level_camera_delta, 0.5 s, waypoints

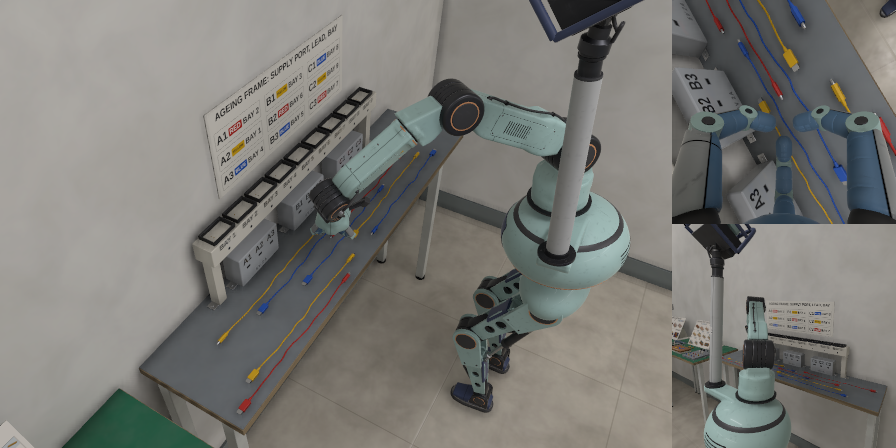R -2 1075 1119, 5 85 52, -13 52 -84, 21, tips 0 -18 133, 16 10 132, -16 9 132. Base. Camera 1178, 0 69 72, 100 0 0

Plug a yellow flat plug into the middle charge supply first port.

R434564561500515498501t500500500i500500501m500500501 B500500500
